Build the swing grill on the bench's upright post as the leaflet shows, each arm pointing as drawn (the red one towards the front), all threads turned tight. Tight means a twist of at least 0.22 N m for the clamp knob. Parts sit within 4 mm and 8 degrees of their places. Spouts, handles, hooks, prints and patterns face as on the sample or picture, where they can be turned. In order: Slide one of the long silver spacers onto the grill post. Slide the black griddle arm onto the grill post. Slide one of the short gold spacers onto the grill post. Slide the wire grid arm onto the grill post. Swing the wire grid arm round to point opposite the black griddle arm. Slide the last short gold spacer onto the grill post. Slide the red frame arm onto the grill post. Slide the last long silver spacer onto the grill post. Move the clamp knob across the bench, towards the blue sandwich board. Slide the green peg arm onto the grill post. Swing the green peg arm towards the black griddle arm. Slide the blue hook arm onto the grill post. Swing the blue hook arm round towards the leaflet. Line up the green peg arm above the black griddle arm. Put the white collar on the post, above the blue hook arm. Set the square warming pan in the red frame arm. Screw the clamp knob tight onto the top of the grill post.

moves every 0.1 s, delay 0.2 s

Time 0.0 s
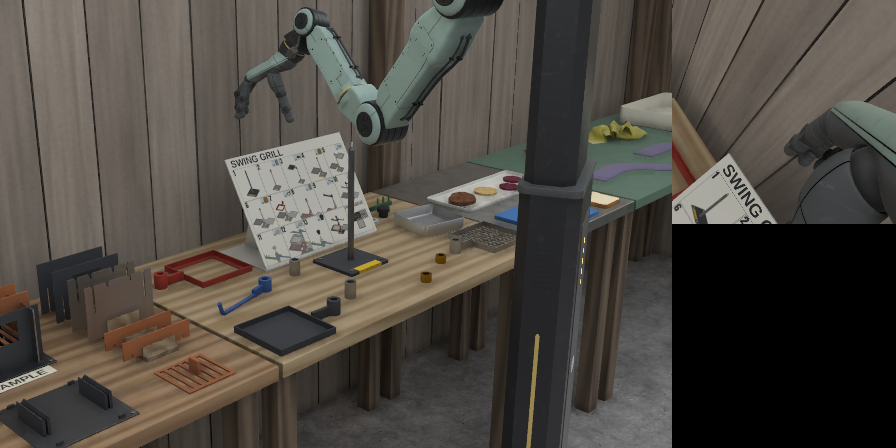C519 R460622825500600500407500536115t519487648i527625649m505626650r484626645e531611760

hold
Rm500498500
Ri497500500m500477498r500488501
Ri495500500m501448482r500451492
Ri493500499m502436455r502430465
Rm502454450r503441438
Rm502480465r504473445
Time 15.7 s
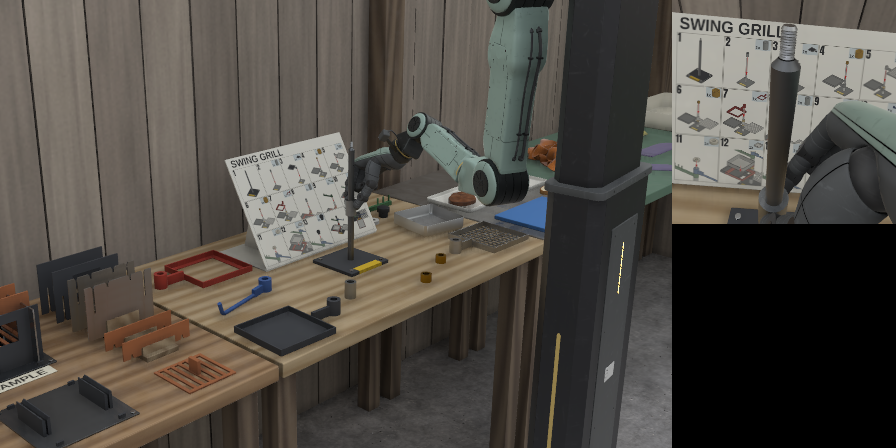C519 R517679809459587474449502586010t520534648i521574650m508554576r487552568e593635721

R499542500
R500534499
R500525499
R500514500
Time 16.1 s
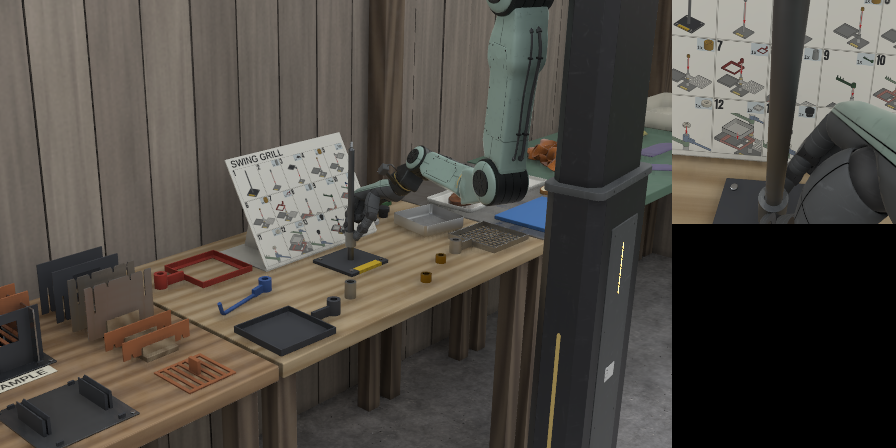C519 R517699809459587474449502586010t520534648i521574650m508554576r487552568e592634722

R499506500
hold
hold
R500501500t501510498i502491498
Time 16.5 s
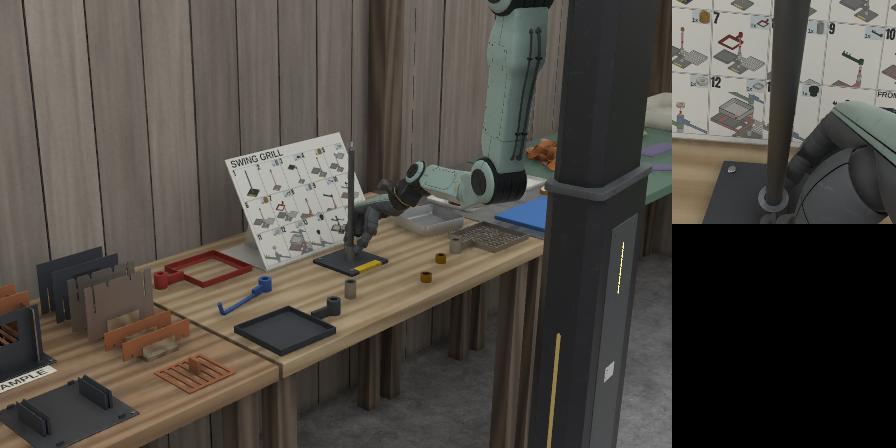C519 R517704809458587474449501586010t520534648i521573650m508554576r487552568e592634723

Rt500503499i500497499
R501500501t500499500i499500500
Ri499501500
R503498502t500499500i500501500
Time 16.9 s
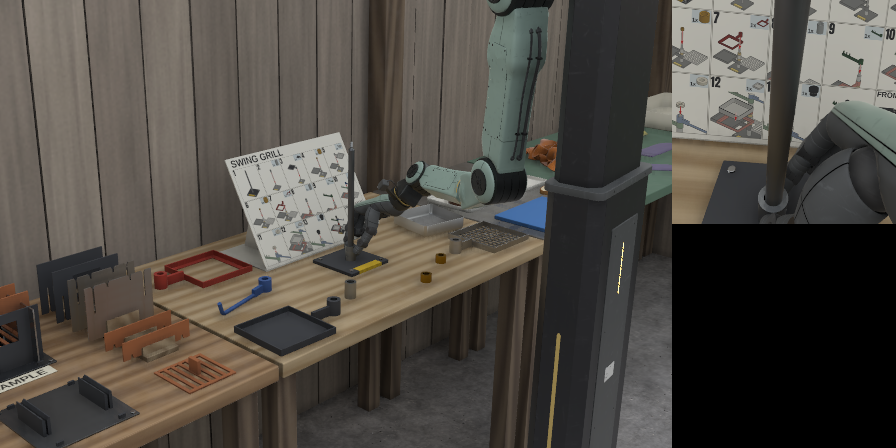C519 R517704809458587474449501586011t520533648i521574650m508554576r487552568e592634723

R507496504t500499500i500501500
R512493506t500497500i500504500m500500501r500499501
R517490505500500498500t500493500i499509500m500497504r500498505
R521488499500500495500t500491500i499512500m500499509r500497508
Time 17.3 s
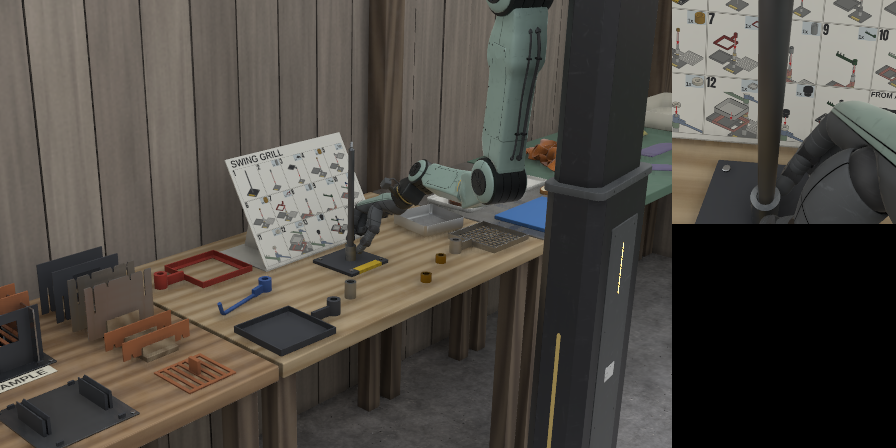C519 R520703810459587474449502586014t520532648i521576650m508554576r487552568e592634723

R523487490500500492500m500499506r500497508
R520487478500498488500i499505500m500500508r500499506
R515487469501497485500t500500501m500500506r500500504
R505487464502497483500
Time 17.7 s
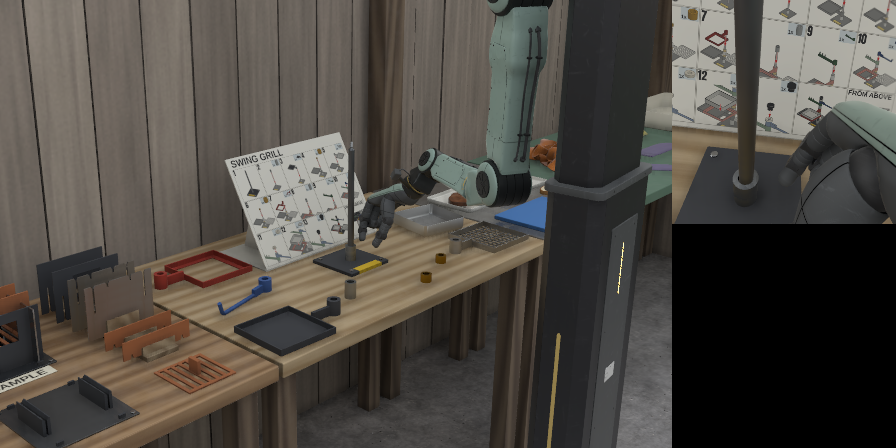C519 R529698808467591474450506586027t520523648i520587650m508552584r487548576e594635719

R495488461502496483500t500501500
R486490462502495486500r500500501
R480493464503494488500
R477495466503494490500
